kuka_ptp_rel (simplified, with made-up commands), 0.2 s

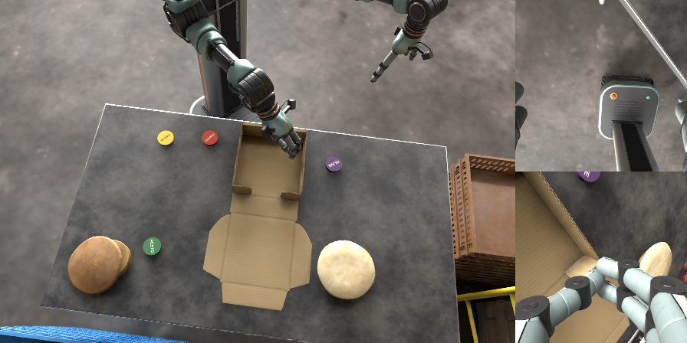R joints -6 -3 107 7 -67 -17, 517 -186 188, 56 15 -81, 79 21 58, 0, tips 0 -5 144, 12 4 146, -12 3 147. L joints 16 -3 97 -3 -114 90, 492 222 235, 0 0 -100, 0 -100 0, 126, tips 0 75 145, 12 -74 147, -12 -74 147. Torso joints 920. Base. Camera 806 -569 1172, -28 25 -93, 61 79 3

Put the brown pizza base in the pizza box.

R: PTP_REL {A1 0.39, A2 -0.30, A3 -2.83, A4 -1.93, A5 -2.08, A6 0.15}
R: GRIP(0.4)
L: PTP_REL {A1 -0.04, A2 0.02, A3 0.06, A4 0.02, A5 -0.01, A6 0.00}
